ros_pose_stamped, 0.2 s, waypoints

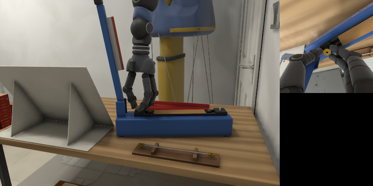R 253 -1004 110, -1 -13 -99, 100 -8 0, 18, tips 0 -22 176, 15 19 178, -15 18 178. Base. Camera 694 -1597 356, -57 78 -27, 81 58 -4
pose: {position: {x: 0.2527, y: -1.0043, z: 0.1097}, orientation: {x: 0.732, y: 0.678, z: -0.047, w: 0.045}}
gripper: {position: 0.0176}
thumb: {thumb_x: 0.0000, thumb_y: -0.0215, thumb_z: 0.1762}
index: {index_x: 0.0152, index_y: 0.0189, index_z: 0.1778}
middle: {middle_x: -0.0152, middle_y: 0.0181, middle_z: 0.1778}
base: {forward: 0.0000, left: 0.0000, turn_left: 0.000}

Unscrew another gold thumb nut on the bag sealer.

pose: {position: {x: 0.2528, y: -1.0042, z: 0.1095}, orientation: {x: 0.732, y: 0.679, z: -0.048, w: 0.043}}
gripper: {position: 0.0230}
thumb: {thumb_x: 0.0000, thumb_y: -0.0229, thumb_z: 0.1762}
index: {index_x: 0.0152, index_y: 0.0222, index_z: 0.1778}
middle: {middle_x: -0.0152, middle_y: 0.0213, middle_z: 0.1778}
